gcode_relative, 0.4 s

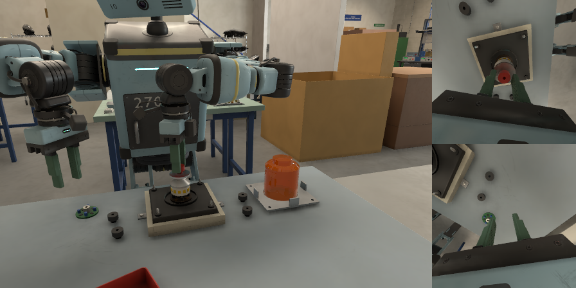R 493 -252 145, 0 1 -100, 79 -62 -1, 37. L 463 -7 132, 0 0 -100, -91 42 0, 33. Base. Camera 1128 -97 404, -91 26 -31, 28 96 -1

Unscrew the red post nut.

T2 G91 G1 X0.0 Y0.0 Z0.0 A0.0 B-0.1 C-48.8 S33.2
